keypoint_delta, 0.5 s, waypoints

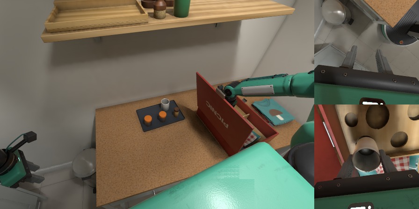R 386 712 552, 0 100 1, 92 0 40, 56. L -422 548 161, 9 99 8, 70 0 -72, 44. Base. Head -24 48. Camera 822, 0 75 67, 100 0 0

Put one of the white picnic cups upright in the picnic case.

R498516495507499504491499497 L500500500 B500500500 E500501
